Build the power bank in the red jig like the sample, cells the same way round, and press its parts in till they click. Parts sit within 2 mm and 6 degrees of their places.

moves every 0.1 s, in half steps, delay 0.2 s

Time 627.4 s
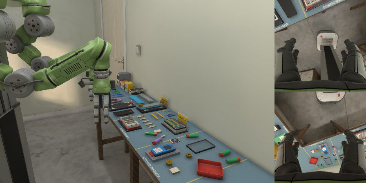C518 R464585435500600500495500600126t518426647i518574647m482574647r482426647e393550425 L442593514500600500505500400126t518574647i518426647m482426647r482574647e368553521

R498498500 L498498500
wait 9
B502498503
B508491512
B517482525
B525474538
B532467548
B539461557
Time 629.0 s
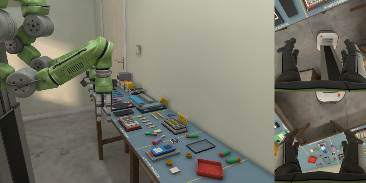C518 R467584437501600500491500600126t518426647i518574647m482574647r482426647e398550423 L442593515500600499509499400126t518574647i518426647m482426647r482574647e370553518

B544457564
B547455568
B548454570
R498500504 L498502504 B547454569
B545456566
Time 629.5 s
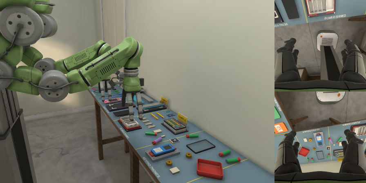C518 R493585441500600500473500596126t518426647i518574647m482574647r482426647e430550415 L453593513500600500527500404126t518574647i518426647m482426647r482574647e382553502

B541459561
B536464554
B529471543
B521478532
B513486520
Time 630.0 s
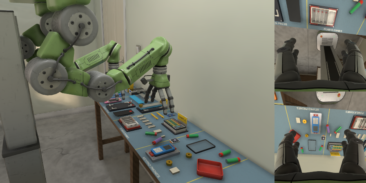C518 R525586456500600500449500586126t518426647i518574647m482574647r482426647e466550414 L468593515500600500551500414126t518574647i518426647m482426647r482574647e399553488

hold
hold
hold
hold
hold
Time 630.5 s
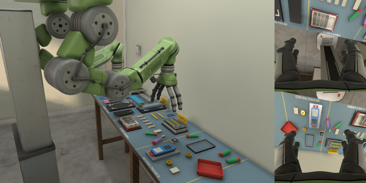C518 R531585461500600500443500582126t518426647i518574647m482574647r482426647e476550415 L471593517500600500557500418126t518574647i518426647m482426647r482574647e404553484

hold
hold
hold
hold
hold
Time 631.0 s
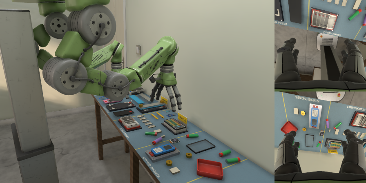C518 R531586461500600500443500582126t518426647i518574647m482574647r482426647e476550415 L471593517500600500557500418126t518574647i518426647m482426647r482574647e405553485

hold
R499504499 L499504499
R501518499e501518501 L500516500e501518501
R500532500e500532500 L500532500e500532500
R499546499e500546500 L500546500e500544500
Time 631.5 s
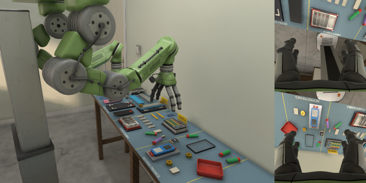C518 R531586461500600500443500582126t518426647i518574647m482574647r482426647e476551415 L471594517500600500557500418126t518574647i518426647m482426647r482574647e405553485

R499550499e500552500 L499552499e499548499
R499548499e500548500 L497548497e500548500
R497544500e500544500 L497542497e500544500
R496542499e500544500 L499542499e500544500
R497542497e500544500 L499542499e500544500
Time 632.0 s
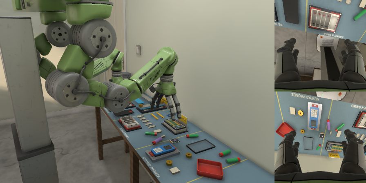C518 R531597461500600500443500582126t518426647i518574647m482574647r482426647e476562415 L471606517500600500557500418126t518574647i518426647m482426647r482574647e404564485

R499538499e500540500 L499538499e500542500
R499526499e503530500 L499526499e503534500
R499512499e500514500 L499512499
Re501504499 Le503504500
hold
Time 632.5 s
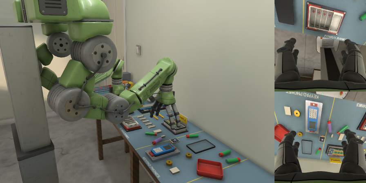C518 R531608461500600500443500582126t518426647i518574647m482574647r482426647e476573415 L471616517500600500557500418126t518574647i518426647m482426647r482574647e405575485

hold
hold
R526508489500504500500t500503500i500498500m500498500r500502500 L509500519500496500500
R557520476501508501500t500508500i500492500m500492500r500508500 L522498541500494500500e539506519
R583530468503512503500t500512500i500488500m500488500r500512500e544514511 L532498566500490500500e555506531
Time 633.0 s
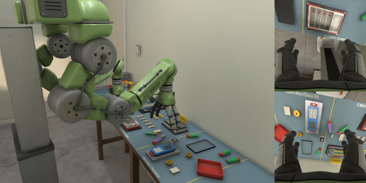C518 R532608461500600500444500583126t518426647i518574647m482574647r482426647e476573415 L471616517500600500557500418126t518574647i518426647m482426647r482574647e405576485

R596532463504514501500t500510500i500489500m500489500r500511500e553506507 L532498586500484500500e534502520
R603532461504516501500t500507500i500489500m500489500r500510500e558502507 L515496600501480499500
R601534460503516500500t500505500i500489500m500489500r500511500 L492496604501480501500
R600532458504516498500t500505500i500489500m500489500r500511500 L474496603503478500500
R599532460504516498500t500506500i500489500m500489500r500511500 L464496599501476499500
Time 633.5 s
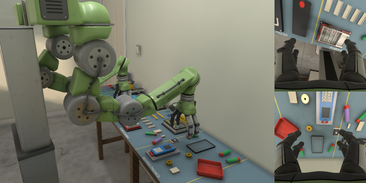C518 R555617452497600503454496589100t518441647i518557647m482557647r482443647e489575418 L477616538500600499567499426126t518574647i518426647m482426647r482574647e417575493

R600532458504516498500t500507500i500489496m500489496r500511496 L449496594501474499500
R601534460504516498500t500508500i500489491m500489491r500511491 L438496587503474500500
R601534460504516498500t500509499i500488485m500488485r500512486 L426498576503472500500
R601532460504516498500t500509496i500489488m500489488r500511488 L418496569501470501500
R597530461504516498500t500509492i500490493m500490493r500510493 L415496566501468501500
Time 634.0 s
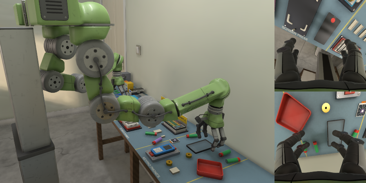C518 R582626442496600507467492594070t518452647i518538641m482538641r482462641e509576418 L465615563501600499582499443126t518574647i518426647m482426647r482574647e421573503

R590532463503514497500t500509488i500490497m500490497r500510497 L415496566501466501500
R562536473503510497500t500511488i500494499m500494499r500506499 L414496565501466501500
R533534487501506496500t500510492i500495499m500495499r500505499 L414496565501468501500
R511522497t500508496i500498500m500498500 L414496565501468501500
R500506500500502497500t500506499 L418496563501470501500e487486545
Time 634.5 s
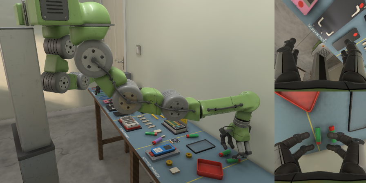C518 R604635433496599510478489597039t518469633i518524631m482524631r482476631e529569415 L443614581501600499595499470126t518574647i518426647m482426647r482574647e418572511

Rt500505500 L433496553501474501500e488486537
L449498538501480501500e490492529
L474498520
L492498506
hold
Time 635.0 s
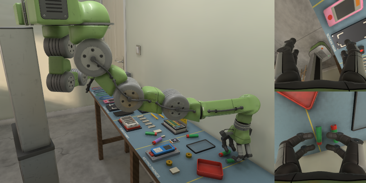C518 R605637433498599510479490597029t518477631i518522631m482522631r482478630e531569415 L427614594500600499600500492126t518574647i518426647m482426647r482574647e414570521

hold
hold
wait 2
R497498497
hold
hold
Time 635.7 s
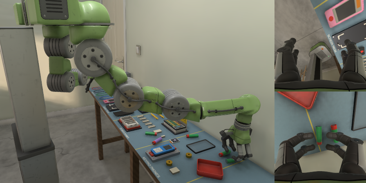C518 R605637433498599510479490597028t518478631i518522631m482522631r482478630e530569415 L426614595500600500600500493126t518574647i518426647m482426647r482574647e414570521

hold
R499512499
R500524500
R500526500
R500520500501500499500
R499518499
R499514499t500502500i500497500m500497500r500503500
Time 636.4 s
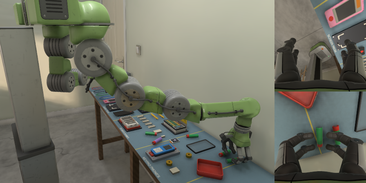C518 R606641433497599510479490597028t518478631i518522631m482522631r482478630e531569415 L426614595500600500600500493126t518574647i518426647m482426647r482574647e414570521

R499508499t500504500i500495500m500495500r500505500
Rt500504500i500495500m500495500
Rt500504500i500495500m500495500r500505500
Rt500503500i500495500m500495500r500505500
Rt500503500i500495500m500495500r500505500
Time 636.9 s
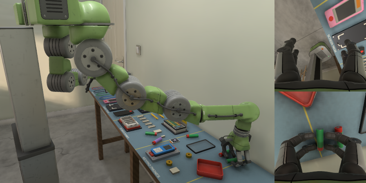C518 R606644433498599510479490597021t518481631i518518631m482518631r482482630e531570415 L426614595500600500600500493126t518574647i518426647m482426647r482574647e414570521

Rt500503500i500495500m500495500r500505500
R496500499t500504500i500495500m500499500r500500499
Rt500500499i500499499m500499499r500502499
Rt500502498i500495497m500495497r500506497
Rt500504496i500491494m500491495r500510495
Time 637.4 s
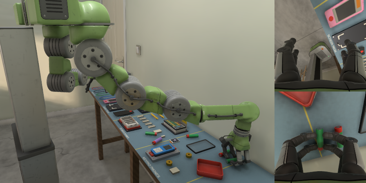C518 R606644433498599510479490597012t518485631i518513632m482514631r482486631e531570415 L426614595500600500600500493126t518574647i518426647m482426647r482574647e414570521

R499500499t500506496i500489494m500489494r500512494
hold
R499496499
R496476499
R492454503i500489494
R467444521500498500500
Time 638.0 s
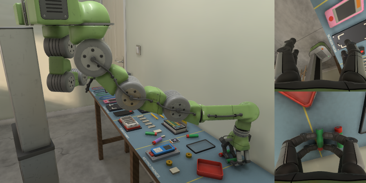C518 R606644433498599510479490597012t518485630i518513631m482514631r482485631e531570415 L426614595500600500600500493126t518574647i518426647m482426647r482574647e414570521

R438450544499496501500
R416468559497494500500
R408486565
R407498567499496501500
R408498568499494501500
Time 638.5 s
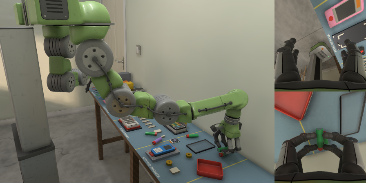C518 R595633441499600509477491597012t518485630i518513631m482514631r482485631e520575418 L426614595500600500600500493126t518574647i518426647m482426647r482574647e414570521

R408500568499494501500
R407500567497494500500
R405500565497494500500
R407498567499496501500
R407498567499496501500
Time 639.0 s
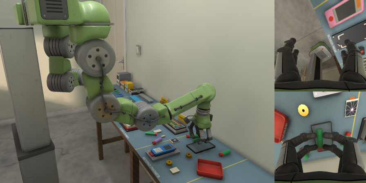C518 R571633459499600507473493596012t518485630i518513631m482514631r482485631e502584422 L426614595500600500600500493126t518574647i518426647m482426647r482574647e414570521

R408500565499494501500
R408500565499494501500
R408498565499494501500
R408498565499496501500
R408498565499496501500
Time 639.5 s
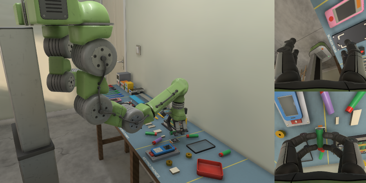C518 R546633477499600505468495595012t518485630i518513631m482514631r482485631e489588425 L426614595500600500600500493126t518574647i518426647m482426647r482574647e414570521

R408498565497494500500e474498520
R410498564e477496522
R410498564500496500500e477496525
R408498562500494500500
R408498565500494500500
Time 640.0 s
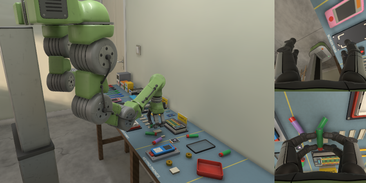C518 R522632495500600502464498593012t518485630i518513631m482514631r482485631e481588430 L426614595500600500600500493126t518574647i518426647m482426647r482574647e414569521

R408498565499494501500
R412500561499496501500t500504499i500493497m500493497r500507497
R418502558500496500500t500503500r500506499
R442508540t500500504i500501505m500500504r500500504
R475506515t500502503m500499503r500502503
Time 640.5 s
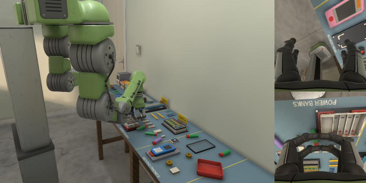C518 R498632512500600500460500592000t518490627i518504626m482506627r482494627e475587440 L426614595500600500600500493126t518574647i518426647m482426647r482574647e414570521

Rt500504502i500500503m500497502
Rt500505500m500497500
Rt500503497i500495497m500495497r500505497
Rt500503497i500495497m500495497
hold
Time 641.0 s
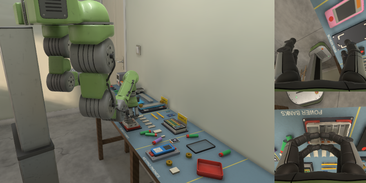C518 R490634517500600500459500591000t518492632i518506631m482507631r482493631e473587443 L426614595500600500600500493126t518574647i518426647m482426647r482574647e414569521

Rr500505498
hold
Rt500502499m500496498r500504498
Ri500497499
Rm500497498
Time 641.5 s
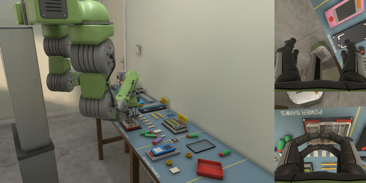C518 R490634518500600500459500591000t518493631i518505630m482506631r482494631e473587443 L426614595500600500600500493126t518574647i518426647m482426647r482574647e414569521

R503498494t500501499r500503498
R515496478496502499500t500497499i500503499m500503499r500498499
R531496457490502496500t500489501i500512500m500511500r500488500
R548498435487504494500t500486501i500517500m500516500r500484500
R558500421484504494500r500486500
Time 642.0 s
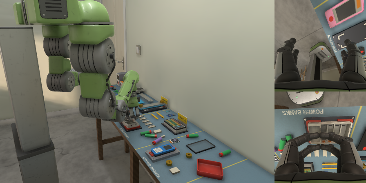C518 R491633516500600499459501591000t518491631i518505630m482507631r482494631e473587443 L426614595500600500600500493126t518574647i518426647m482426647r482574647e414569521

R563502416483504492500t500495499i500508500
R559506424483504492500r500497500
R540516444487504494500
R522522466491502498500m500499500r500501500
R511514485m500499500
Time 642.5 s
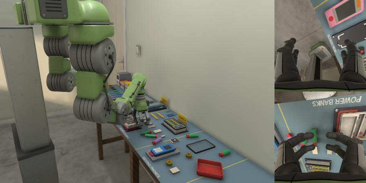C518 R506634497506599486463515592028t518478631i518522630m482523631r482477631e475586435 L426614595500600500600500493126t518574647i518426647m482426647r482574647e414569521

R504504493499500499500
R500500497
hold
R500502497
R500514497
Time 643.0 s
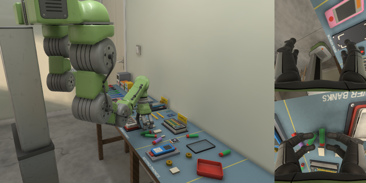C518 R509637493507598482464519591029t518477631i518522630m482522631r482478631e476587433 L426614595500600500600500493126t518574647i518426647m482426647r482574647e414569521

R499524499
R499524499500498500500
R500520497
R500516497
R500514497t500503500i500497500m500497500r500503500
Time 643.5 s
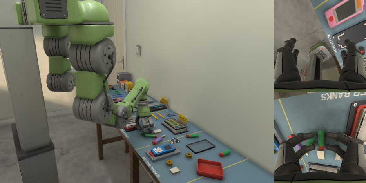C518 R509641493507598482463519591029t518477631i518522630m482522631r482478631e476589433 L426614595500600500600500493126t518574647i518426647m482426647r482574647e414570521

R500508497t500505500i500495500m500495500r500505500
R499504499i500495500m500495500r500505500
Rt500503500i500495500m500495500r500505500
Rt500503500i500495500m500495500r500505500
Rt500503500i500495500m500495500r500505500
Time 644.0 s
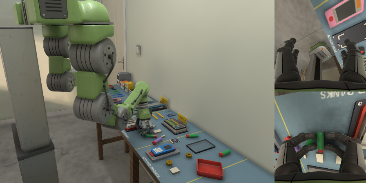C518 R509644493507598482463519591021t518482631i518518630m482518631r482482631e475590433 L426614595500600500600500493126t518574647i518426647m482426647r482574647e414569521

Rt500503500i500495500m500495500r500502500
Rt500504500i500499500m500500499r500500499
Rt500500499i500499499m500498498r500503498
R501502496t500502498i500494497m500494497r500507497
R503502494
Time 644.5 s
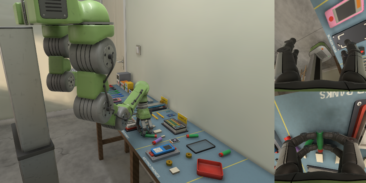C518 R509644493507598482463519591012t518485631i518514631m482514631r482485631e475590433 L426614595500600500600500493126t518574647i518426647m482426647r482574647e414569521

Rt500503498i500494497m500493497r500507497
Ri500493496r500508496
Rt500504498i500492496m500492497r500509496
Rt500505497i500491495m500491496r500510495
R500486497m500490496r500511495
R497464500i500490494m500489495r500512494
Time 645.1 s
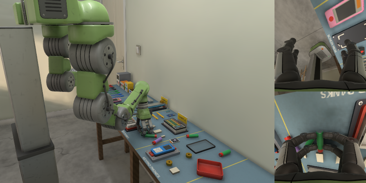C518 R510644492507598482463519591012t518485631i518514631m482514630r482485631e476591433 L426614595500600500600500493126t518574647i518426647m482426647r482574647e414570521

R482448516504500501500t500506497i500489494
R462446539509498502500t500506496
R445458558512496505500
R435478571515496508500
R433494577517496508500
